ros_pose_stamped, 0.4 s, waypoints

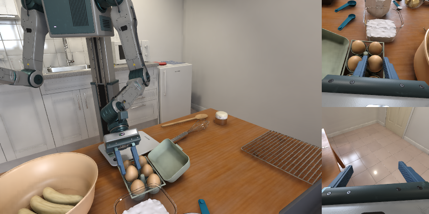R 698 -244 268, 85 18 -50, 24 -97 6, 110. L 603 454 62, 61 48 -63, 62 -78 1, 37. Camera 1021 646 432, -91 -20 -35, -20 98 -2
right_pose: {position: {x: 0.6981, y: -0.2445, z: 0.2679}, orientation: {x: -0.857, y: -0.121, z: -0.499, w: 0.034}}
right_gripper: {position: 0.1100}
left_pose: {position: {x: 0.6033, y: 0.4543, z: 0.0621}, orientation: {x: -0.851, y: -0.299, z: -0.409, w: 0.141}}
left_gripper: {position: 0.0370}

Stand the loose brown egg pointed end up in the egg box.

right_pose: {position: {x: 0.6980, y: -0.2446, z: 0.2679}, orientation: {x: -0.857, y: -0.121, z: -0.500, w: 0.034}}
left_pose: {position: {x: 0.6028, y: 0.4548, z: 0.0518}, orientation: {x: -0.851, y: -0.299, z: -0.408, w: 0.140}}
left_gripper: {position: 0.0520}
